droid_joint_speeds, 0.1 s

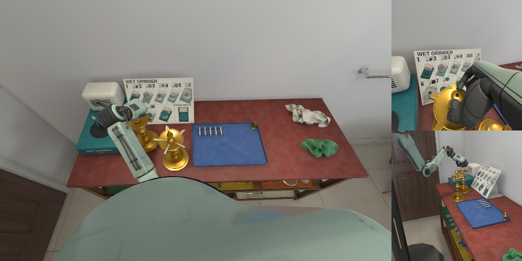R joints -12 19 104 -28 -89 73, 707 47 274, 37 21 -90, 49 -87 0, 14, tips 23 32 129, 24 78 131, 8 54 76, -13 51 68. Torso joints 752. Base. Head -23 57. Camera 95 -28 939, 50 -22 -84, -40 -92 0

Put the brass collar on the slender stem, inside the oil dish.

[0.01, -0.02, -0.05, 0.01, 0.07, 0.02, 1.00, 0.000, 0.000, 0.000, 0.000, 0.000, 0.000, 0.000, 0.000, 0.000, 0.000, 0.000, 0.000, -0.001, 0.000, 0.000, 0.00, 0.00, 0.00]
